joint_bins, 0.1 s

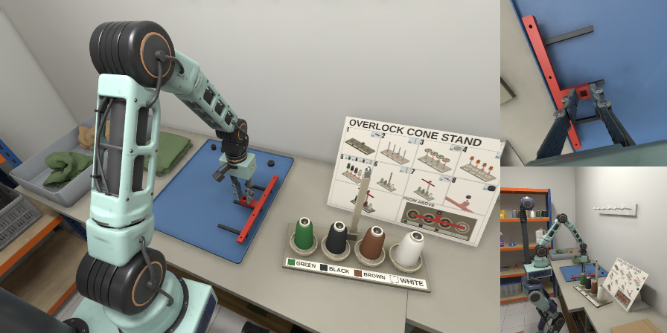R joints 4 31 -4 118 4 31 -1, 451 -49 57, 0 0 -100, 15 99 0, 25. Torso joints 352. Base. Camera -94 -318 757, 67 29 -68, 29 -95 -11

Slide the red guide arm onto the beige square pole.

128 119 126 127 128 138 131 1 128 128 128 128
